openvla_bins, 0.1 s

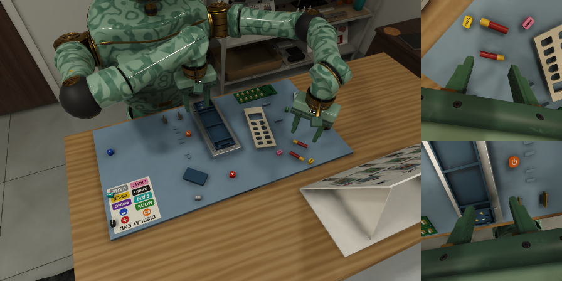R -42 -110 838, 1 63 78, -93 29 -23, 52. L 273 -22 791, -1 63 78, -85 -41 33, 54. Base. Camera 1468, 0 -63 -78

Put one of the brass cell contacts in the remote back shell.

115 127 132 128 128 128 64 128 128 128 128 128 128 124 128 128 128
